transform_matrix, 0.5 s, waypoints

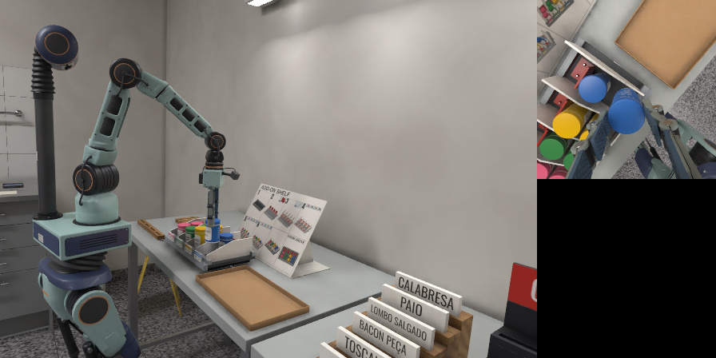R 338 -238 1042, -1 0 -100, -77 -64 1, 52. Base. Camera -477 -1231 1382, 74 66 -14, 67 -74 5
matrix: 0.637 -0.770 -0.006 0.338 -0.770 -0.637 -0.005 -0.238 0.000 0.007 -1.000 1.042; gripper: 0.052
base: 0.000 0.000 0.000

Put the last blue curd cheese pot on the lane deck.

matrix: 0.624 -0.781 -0.003 0.346 -0.781 -0.624 0.004 -0.222 -0.004 0.000 -1.000 0.996; gripper: 0.050
